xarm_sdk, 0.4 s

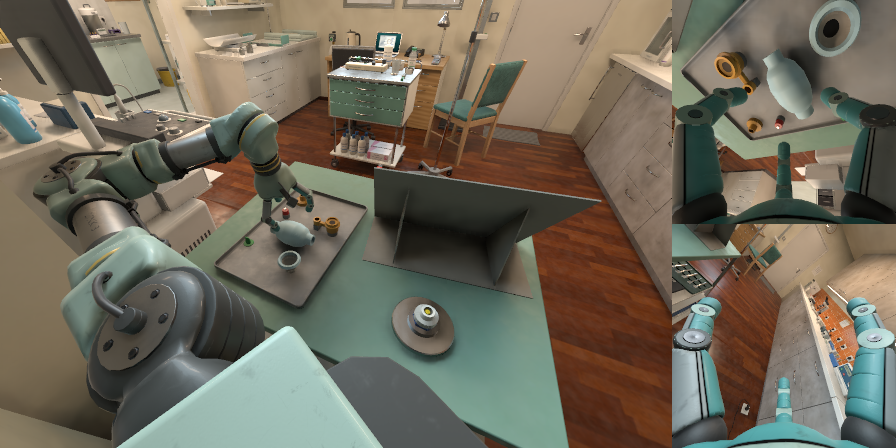R 294 -500 235, 90 43 -7, 42 -83 37, 142, tips 0 -82 147, 71 41 147, -71 41 147. L 308 536 133, 23 10 -97, -89 -39 -25, 92, tips 0 54 146, 46 -27 147, -47 -27 147. Base. Head 50 42. Camera 76 64 547, 48 57 -67, 77 -64 0
right.set_servo_cartesian([294.4, -499.7, 235.2, 100.9, -67.8, 105.3])
right.set_gripper_position(850)
right.move_thumb(0.0, -81.8, 146.7)
right.move_index(70.7, 40.8, 146.7)
right.move_middle(-70.7, 40.8, 146.7)
left.set_servo_cartesian([308.5, 536.1, 132.6, -165.6, -0.2, -66.4])
left.set_gripper_position(549)
left.move_thumb(0.0, 54.0, 146.4)
left.move_index(46.3, -27.1, 146.9)
left.move_middle(-46.8, -27.0, 146.5)
base.move(0.0, 0.0, 0.0)
head.move(49.9, 42.0)

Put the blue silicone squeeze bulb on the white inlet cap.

right.set_servo_cartesian([294.9, -499.9, 234.8, 100.8, -67.9, 105.4])
left.set_servo_cartesian([305.8, 541.1, 132.9, -165.2, -0.1, -66.1])
left.set_gripper_position(551)
left.move_thumb(0.0, 54.2, 146.4)
left.move_index(46.5, -27.3, 146.9)
left.move_middle(-47.3, -27.2, 146.5)
